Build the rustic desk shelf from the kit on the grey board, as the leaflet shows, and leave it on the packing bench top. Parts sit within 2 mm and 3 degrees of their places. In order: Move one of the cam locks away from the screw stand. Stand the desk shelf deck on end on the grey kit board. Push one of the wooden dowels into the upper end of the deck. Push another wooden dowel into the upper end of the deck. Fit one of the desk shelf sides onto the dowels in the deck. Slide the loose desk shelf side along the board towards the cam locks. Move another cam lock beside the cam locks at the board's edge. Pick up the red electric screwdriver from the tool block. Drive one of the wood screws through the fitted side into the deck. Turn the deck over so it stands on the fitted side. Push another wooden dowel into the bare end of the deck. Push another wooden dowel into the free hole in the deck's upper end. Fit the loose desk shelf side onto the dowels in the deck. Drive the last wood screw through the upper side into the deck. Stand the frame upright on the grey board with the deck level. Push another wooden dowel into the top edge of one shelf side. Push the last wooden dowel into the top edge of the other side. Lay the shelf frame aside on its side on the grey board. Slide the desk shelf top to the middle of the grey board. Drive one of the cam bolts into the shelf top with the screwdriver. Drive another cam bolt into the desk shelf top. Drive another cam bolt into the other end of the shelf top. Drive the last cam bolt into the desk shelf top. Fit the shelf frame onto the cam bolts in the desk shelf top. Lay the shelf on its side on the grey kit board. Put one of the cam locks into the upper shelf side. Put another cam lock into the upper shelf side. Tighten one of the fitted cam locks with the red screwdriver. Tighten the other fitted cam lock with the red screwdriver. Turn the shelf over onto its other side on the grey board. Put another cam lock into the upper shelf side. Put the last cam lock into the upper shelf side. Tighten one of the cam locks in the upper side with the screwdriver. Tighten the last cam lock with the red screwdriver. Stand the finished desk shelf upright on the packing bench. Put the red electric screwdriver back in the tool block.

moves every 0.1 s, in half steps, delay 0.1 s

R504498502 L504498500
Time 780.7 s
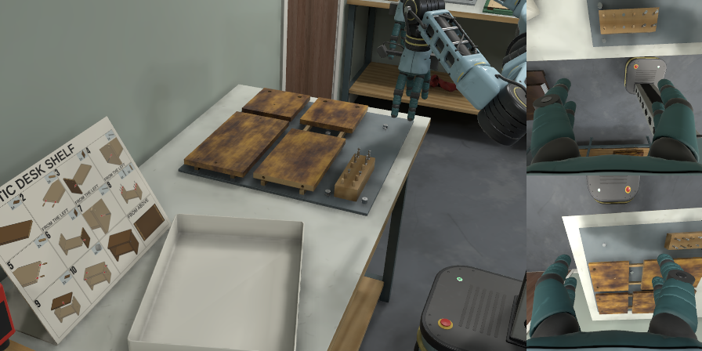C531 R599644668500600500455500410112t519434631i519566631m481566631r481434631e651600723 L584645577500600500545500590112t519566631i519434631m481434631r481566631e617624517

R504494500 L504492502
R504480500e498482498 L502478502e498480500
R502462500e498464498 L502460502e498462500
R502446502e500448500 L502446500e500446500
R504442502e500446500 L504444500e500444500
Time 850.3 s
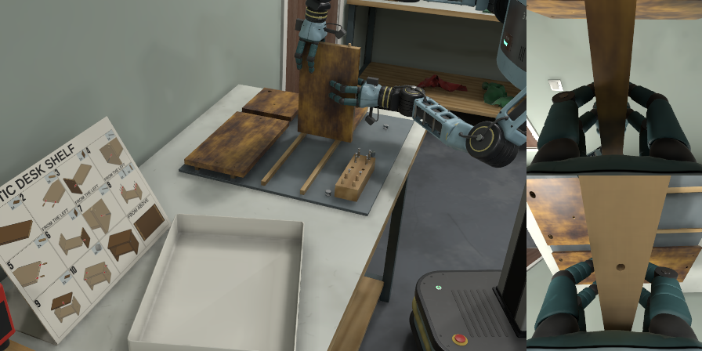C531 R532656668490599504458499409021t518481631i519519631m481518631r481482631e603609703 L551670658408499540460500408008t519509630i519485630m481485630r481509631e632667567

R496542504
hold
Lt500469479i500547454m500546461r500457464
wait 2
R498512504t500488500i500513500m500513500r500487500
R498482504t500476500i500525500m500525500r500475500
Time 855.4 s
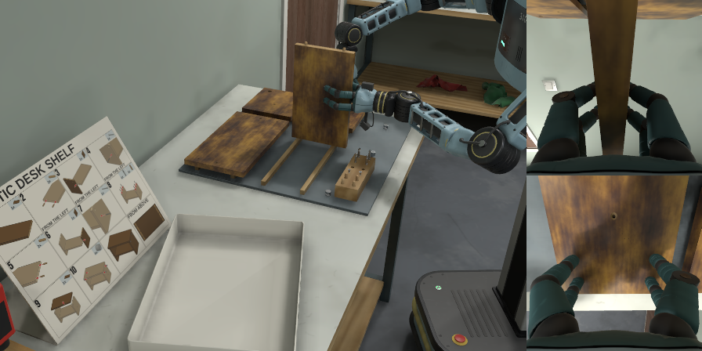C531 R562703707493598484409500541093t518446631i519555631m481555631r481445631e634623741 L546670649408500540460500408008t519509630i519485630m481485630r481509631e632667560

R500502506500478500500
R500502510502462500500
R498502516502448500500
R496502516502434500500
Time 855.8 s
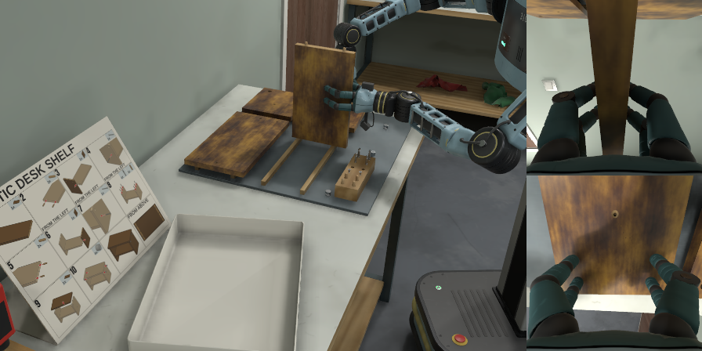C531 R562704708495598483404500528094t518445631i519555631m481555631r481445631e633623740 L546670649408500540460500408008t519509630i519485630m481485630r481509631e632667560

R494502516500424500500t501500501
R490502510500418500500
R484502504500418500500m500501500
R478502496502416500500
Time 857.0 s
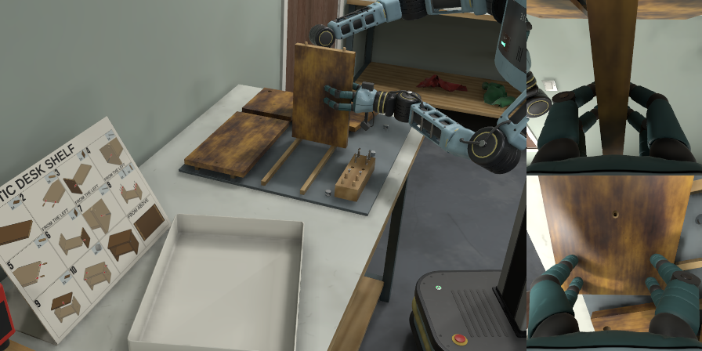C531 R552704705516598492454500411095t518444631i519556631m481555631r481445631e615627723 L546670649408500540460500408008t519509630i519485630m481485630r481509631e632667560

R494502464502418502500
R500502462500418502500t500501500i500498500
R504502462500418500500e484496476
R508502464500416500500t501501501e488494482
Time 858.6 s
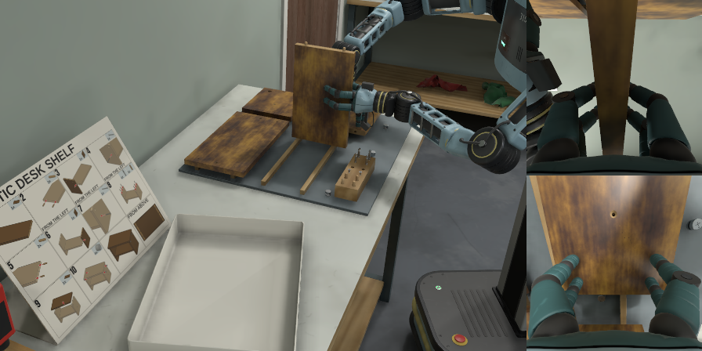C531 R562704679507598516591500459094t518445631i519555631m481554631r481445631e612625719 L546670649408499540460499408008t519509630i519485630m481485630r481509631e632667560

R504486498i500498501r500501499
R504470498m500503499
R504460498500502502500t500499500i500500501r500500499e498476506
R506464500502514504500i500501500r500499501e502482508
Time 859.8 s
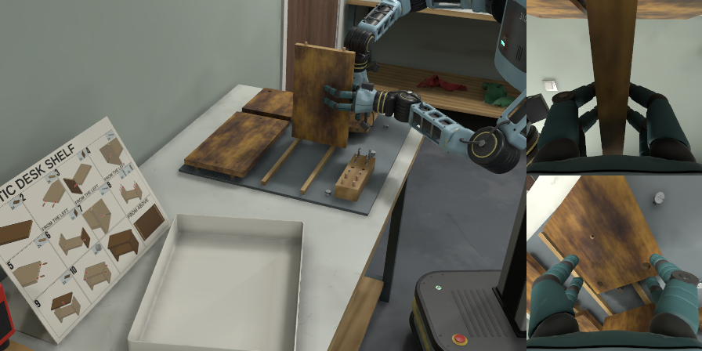C531 R568693681496599516540516410094t518445631i519555631m481555631r481444631e619620730 L546670649408500540460499408008t519509630i519485630m481485630r481509631e632667560

R530482510492602528500e530502530
R530484508490600528500e528498528
R530484508488600528500
R530486508486600528500
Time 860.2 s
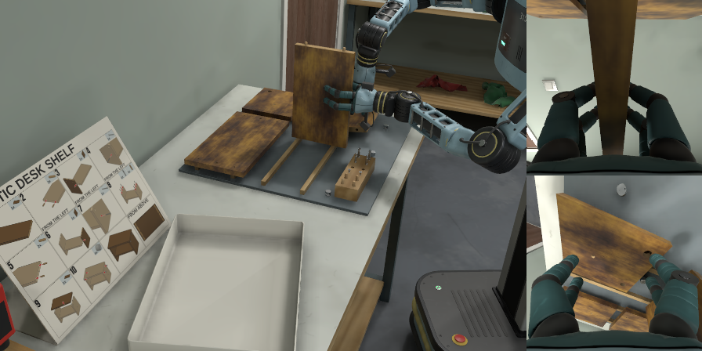C531 R573690683488598516480513403094t518445631i519555631m481555631r481444631e625620735 L546670650408500540460500408008t519509630i519485630m481485630r481509631e632667560

R530490510482600528500
R530492510480600530500
R530494510480600530500
R530494508478600528500
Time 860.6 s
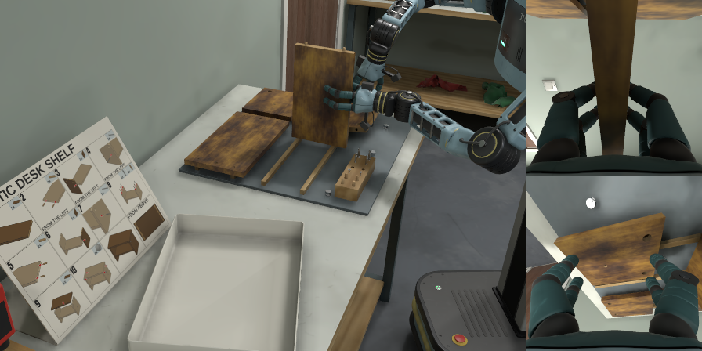C531 R577689685480597515428496430094t518445631i519555631m481555631r481444631e631621739 L546670649408500540460499408008t519509630i519485630m481485630r481509631e632667560

R530496508476598528500
R530498508472598528500
R530500510472596528500e534500520
R528500510472590526500e530498516
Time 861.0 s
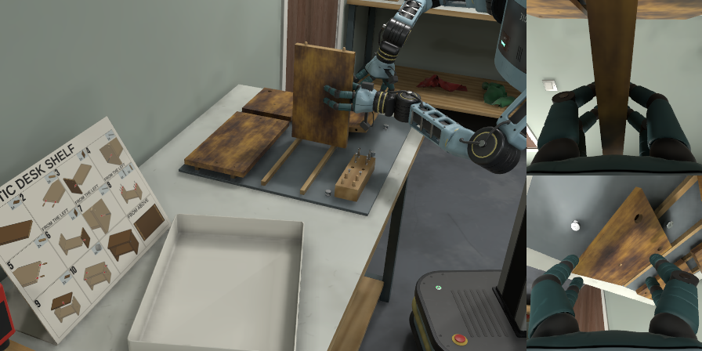C531 R582688687473595515405475482094t518445631i519555631m481555631r481444631e637622743 L546670649408500540460500408008t519509630i519485630m481485630r481509631e632667560

R524500508474580524500
R520500504478562518500
R516500502484546514500
R510498500492526508500
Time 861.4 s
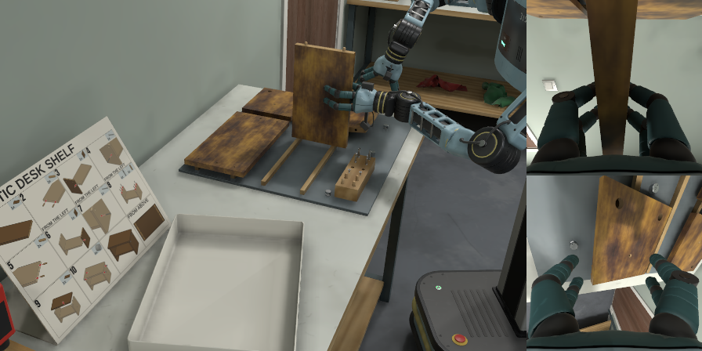C531 R585688688467593515411464529094t518445631i519555631m481555631r481444631e641622745 L546670649408500540460499408008t519509630i519485630m481485630r481509631e632667560

hold
hold
R502500498500500500500
hold
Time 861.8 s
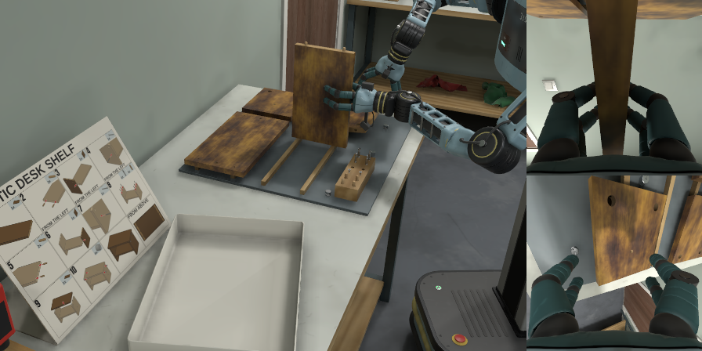C531 R586689688465593515415462537094t518445631i519555631m481555631r481444631e641622745 L546670649408500540460500408008t519509630i519485630m481485630r481509631e632667560

hold
R498498498 L500498496 B499501499
R492498496500498500500 L496498494500498500500 B497502496
R484498494 L490498490500496500500 B495504493
R478498492500496500500 L484498486 B493505490
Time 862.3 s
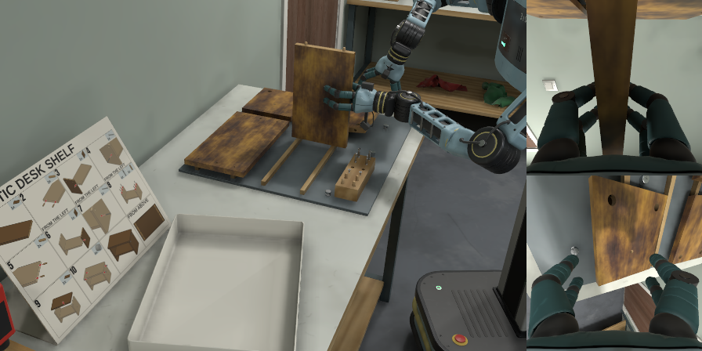C531 R586689688466593515415462537094t518445631i519555631m481555631r481444631e643622744 L546670650408500540460499408008t519509630i519485630m481485630r481509631e632667560

R472498492500494500500 L480498484502494502500 B491507488
R464498490500492500500 L476498482502494500500 B490508485
R460498490500492502500 L472498480500492500500 B489509484
R456498490500492502500 L468498478500492500500 B488509483
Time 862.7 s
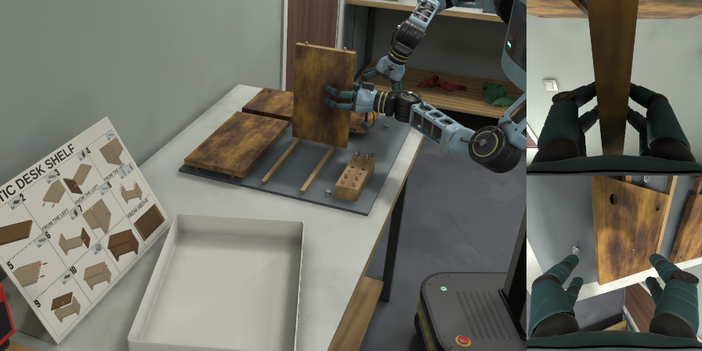C531 R587689688466593515415463538094t518445631i519555631m481555631r481444631e648623741 L546670650409499541459500409008t519509630i519485630m481485630r481509631e633666560

R452498490500492502500 L466498476500490500500 B487510482
R452496488500490500500 L466498476500490500500 B487510481
R452496488500490500500 L466498476500490500500 B487510482
R454498488500490500500 L466498476500492502500 B488509483
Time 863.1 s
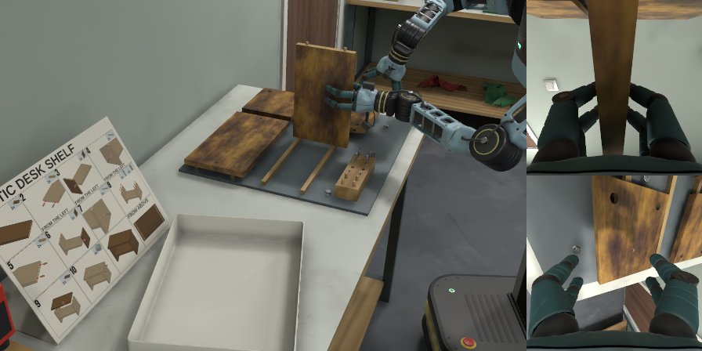C531 R587689688466593515415463538094t518445631i519555631m481555631r481444631e655624737 L547670650409500540460500409008t519509630i519485630m481485630r481509631e633665560

R458498490500492502500e472500484 L468498478500492502500 B489509484
R462498490500494502500e474498486 L472498480502494500500 B490508485
R468498490500494502500 L476498482500494500500t500468477i500547457r500457462 B491507488
R474498492 L482498486500494500500 B493505490
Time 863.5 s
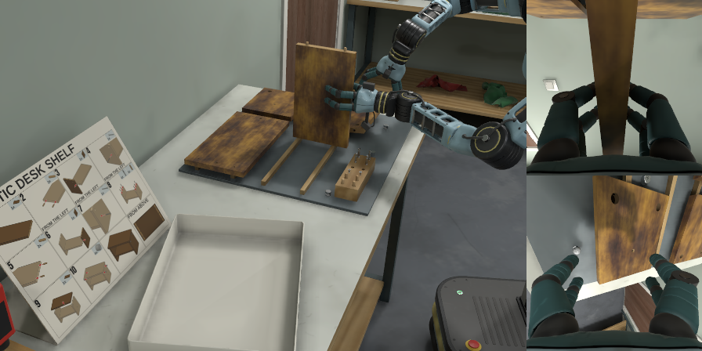C531 R587689688466593515415463538094t518445631i519555631m481555631r481444631e659624733 L546670650409499541459500409008t519509630i519485630m481485630r481509631e634664560

R482498494500496500500 L488498488 B495503493
R488498498 L492498492 B497502496
hold
hold
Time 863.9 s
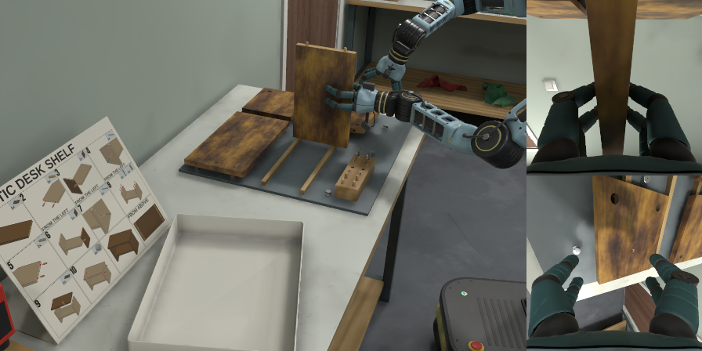C531 R587689688466593515415463537094t518445631i519555631m481555631r481444631e661624731 L546670649408500540460499408008t519509630i519484630m481485630r481509631e634664560

hold
hold
hold
R504500488504500508500t500504500i500496500m500494501r500504500 L502496498
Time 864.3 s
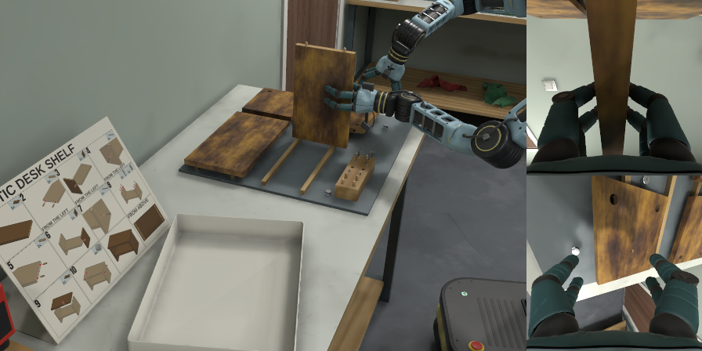C531 R586689688466593515415463537094t518445631i519555631m481555631r481444631e661624731 L546670649408500540460499408008t519509630i519484630m481485630r481509631e634663560

R504502476508502516500t500511500i500489500m500487501r500511500
R508506464512504526500t500511500i500489500m500488500
R508508456516504534500t500511500i500489500m500489500r500511500
R510508450518504538500t500511500i500489500m500489500r500511500
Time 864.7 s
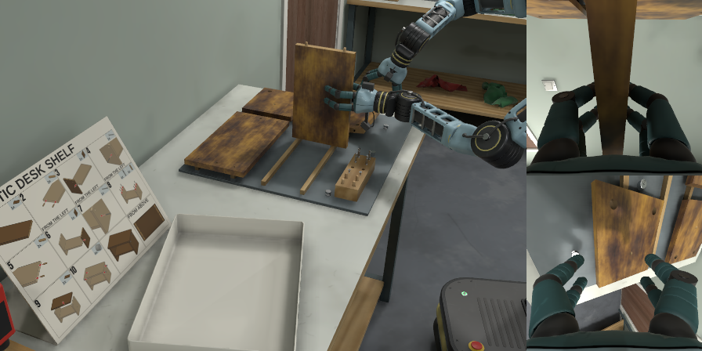C531 R587689685457588520420453536074t518455631i519546631m481544631r481454632e659627730 L546670649408500540460499408008t519509630i519484630m481485630r481509631e634664560

R508512448518504538500t500511500i500489500m500489500r500511500
R504526452516504538500t500511500i500489500m500489500r500511500
R498544460514504534500t500511500i500489500m500488500r500511500
R494554474508502524500t500505500i500495500m500495500r500510500
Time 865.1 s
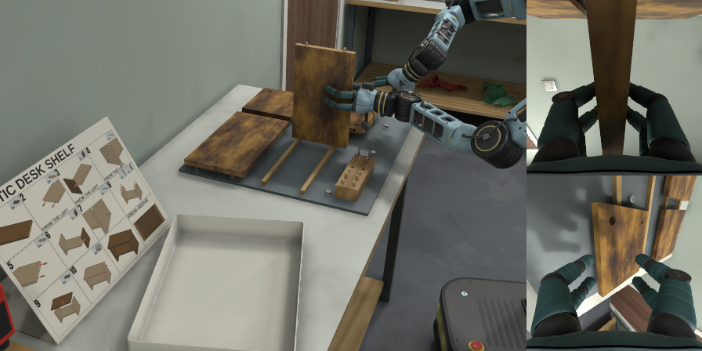C531 R587692677440574530433433532048t518469631i519533632m481532632r481466632e655634724 L546670649408500540460499408008t519509630i519484630m481485630r481509631e634663560

R492552488t500504499i500494499m500495499r500506499e488528476
R496536496502500504500t500503499m500496499e492512488
Rt500506499i500491498m500491498r500507498
Rt500501500i500498500m500498500r500503500
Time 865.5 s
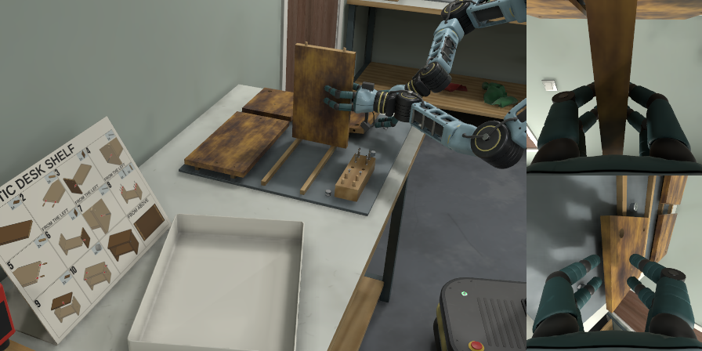C531 R585700675435568532439427531035t518475631i519527631m481525631r481474631e654638721 L546670649408500540460499408008t519509630i519484630m481485630r481509631e634664560

Rm500501500r500500501
Rm500503501r500498501
R500500500
R494510500498502498500
R484518500498504498500
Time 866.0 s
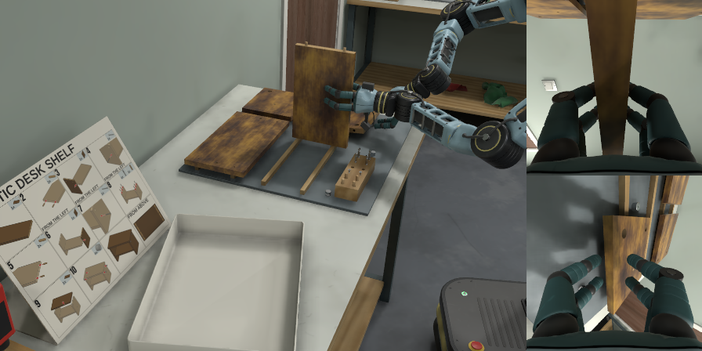C531 R585701675435569532439427530033t518476631i519525631m481525631r481475631e653638721 L546670649408500540460499408008t519509630i519484630m481485630r481509631e634664560

R468518508500504502500
R456508516504502508500
R454490520508500516500
R458478520510500520500
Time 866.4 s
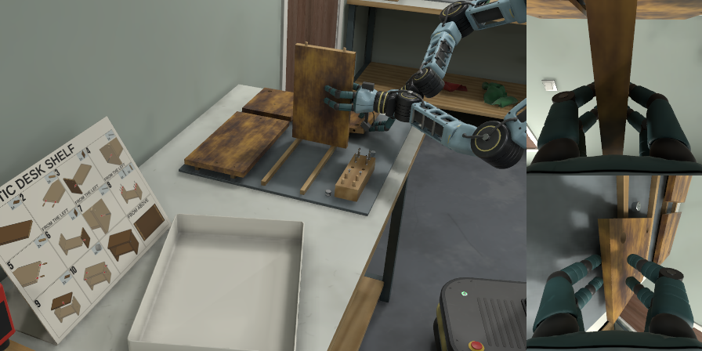C531 R579703677434567534440426531034t518475631i519525631m481525631r481475631e652639719 L546670649408500540460499408008t519509630i519484630m481485630r481509631e634664560

R464472516512500522500
R466476516512500522500
R466482516510500522500e490500490
R464490516510500520500t501501500r500501499e488500488
